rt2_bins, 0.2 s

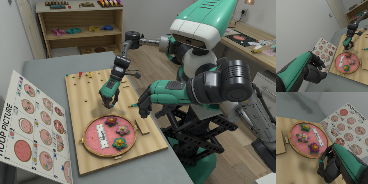R 523 45 883, 0 0 -100, 71 70 0, 1, tips 18 34 106, 19 56 109, 7 45 63, -10 42 56, -22 42 51. L 440 382 1157, 20 -16 -97, -77 59 -26, 12, tips 15 -33 125, 21 -60 125, 4 -60 126, -12 -61 122, -28 -63 109. Base. Camera 583 724 1504, -21 -76 -61, -97 22 6

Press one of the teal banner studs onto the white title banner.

0 139 164 128 127 128 117 254 128 128 128 128 128 128 128 128 128 128 128 128 128 128 128 128 128 128 128 128 128 223 128 128 128 128 128 128 128 128 128 128 128 128 128 128 128 128 128 128
